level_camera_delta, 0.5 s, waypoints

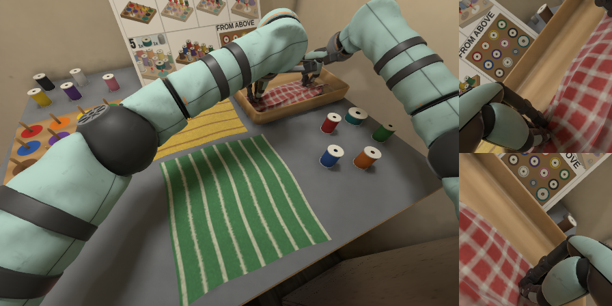R 232 299 497, 0 100 1, -41 -1 91, 0, tips 12 32 103, 18 36 103, 3 38 103. L 72 298 418, 0 100 0, 23 0 -97, 0, tips 13 -33 104, 18 -43 105, 2 -39 104. Base. Head 0 28. Camera 316, 0 80 60, 100 0 0

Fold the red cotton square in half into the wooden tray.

R500505501500500500501t506534480i496478485m501489494 L500503501500499500500t506464477i497526485m503512492 B500500500 E500502
